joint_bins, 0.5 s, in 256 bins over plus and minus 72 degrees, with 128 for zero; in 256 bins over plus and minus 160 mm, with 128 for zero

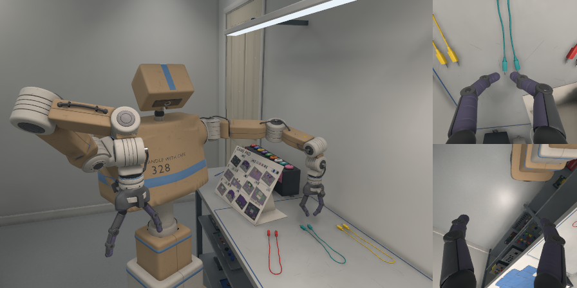R joints 145 42 -131 119 -72 33 68, 338 -319 270, 0 0 -100, 0 100 0, 126, tips 0 -74 146, 0 74 147. L joints 94 45 -110 56 -76 12 156, 452 476 77, 0 0 -100, -60 -80 0, 17, tips 0 17 146, 0 -17 146. Torso joints 512. Base. Camera 956 -665 699, -67 70 -25, 73 69 0

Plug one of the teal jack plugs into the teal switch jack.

128 128 128 128 128 128 128 255 128 128 128 128 128 128 126 127 128 126 130 128 128 35 128 128 128 128 128 128 128 128 128 128
